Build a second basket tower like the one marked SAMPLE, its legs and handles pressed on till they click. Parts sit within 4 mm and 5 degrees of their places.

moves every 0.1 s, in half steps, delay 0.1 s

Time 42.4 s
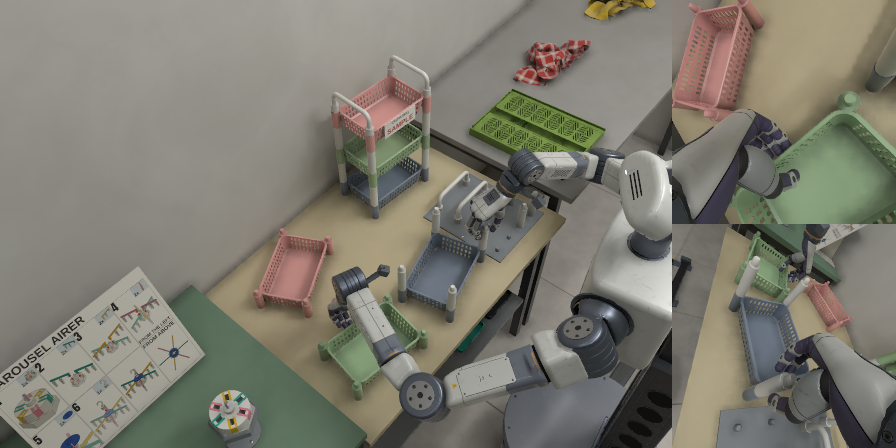C550 R568841529500600500406500466036t515521624i524571625m506574625r490542558l478540552e656830572 L478865472521591465548459422026t515475624i521434625m504435625r488434622l473431609e516816397

R525436550500506500500m500499500r500500502l501500502 L500512500t500496500i500505500m500505500r500505500l500505500
R538466575500512500500i500500501m500499501r500500502l500500502 Lt500496500i500505500m500505500r500505500l500505500
R545494589500516500500r500500502 Lt500496500i500505500m500505500r500505500l500505500
R546510593500518500500r500500502 Lt500496500i500505500m500506500r500506500l500505500
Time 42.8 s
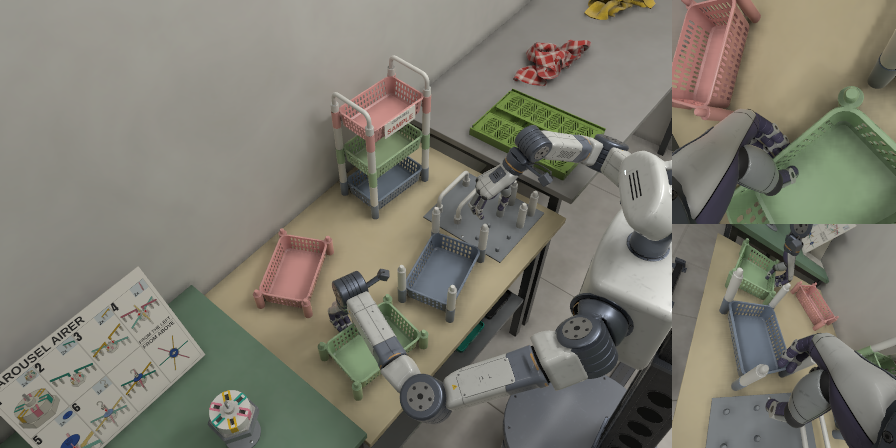C550 R573828538500600500405500470045t515517624i523577625m506577625r490541562l478540556e659822576 L477868472521591465548459422015t515470624i521440625m504441626r488440622l472438609e516817397

R544524588500518500500r500500502l501500502 Lt500496500i500506500m500506500r500506500l500505500
R544536583500518500500r500500502 Lt500495500i500506500m500506500r500506500l500505500
R543546581500518500500r500500502 Lt500495500i500505499l500504500
R540552576500516500500l500500501 Lt500495500l500503500
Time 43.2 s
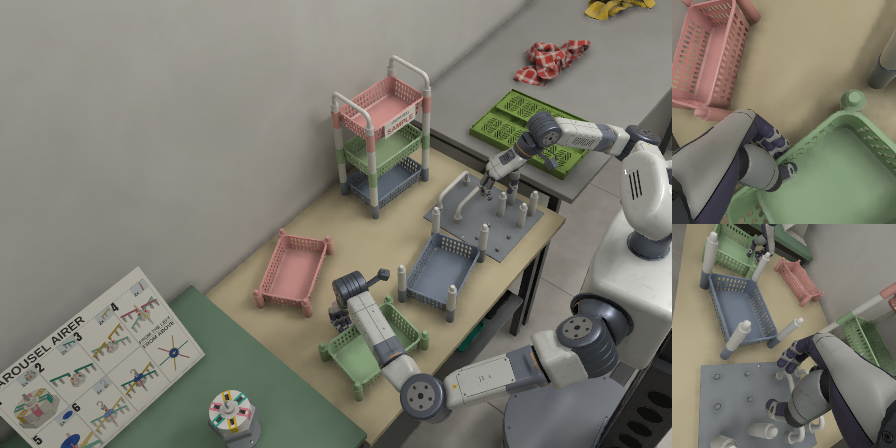C550 R582832556500600500402500482045t515517624i524577626m506577625r490541564l479539559e679817576 L477868472521591465548459422003t515465624i521446626m504448626r488447622l472444609e516817397

R530550559500512500500 Lt500496499i500503499m500502499r500504500l500506500
R520546539500508500500 Lt501492497i500505498m500503498
R509528518 Lt501488495i499507497m500504497
R503512505 L500500500t501489496r500502499
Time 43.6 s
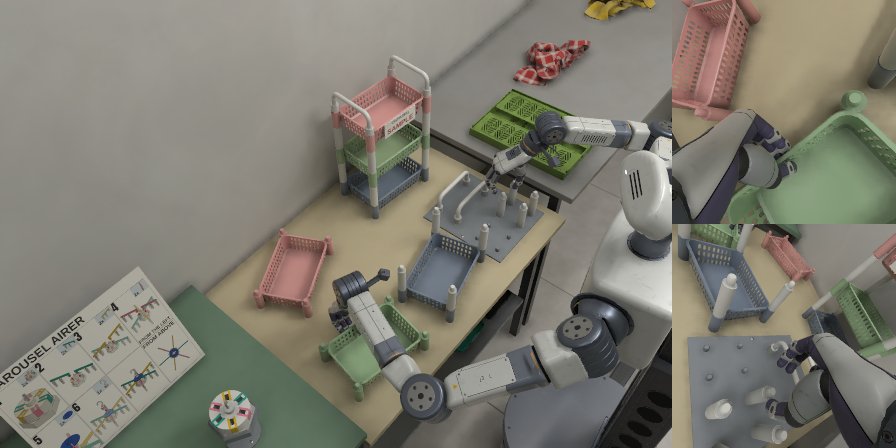C550 R588842569500600500400500491045t515517624i523577626m506576625r490541565l478539560e692811573 L478868472521591465548459422001t515464625i521448626m504449626r487452622l472450610e516817397

R500502500502500499500 Lt501488496i499507498m500504498r500502499
R500500500
hold
hold
